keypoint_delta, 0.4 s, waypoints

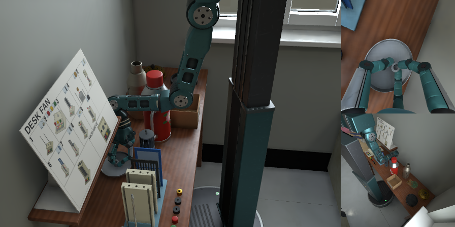R -254 1052 1080, -35 87 -36, -93 -27 26, 15, tips 0 -21 152, 7 4 147, -17 10 151. Base. Camera 1094, -2 60 80, 100 3 0

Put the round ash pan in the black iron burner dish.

R511471527472510573505515577t500510496i499500499m511491494 B500500500
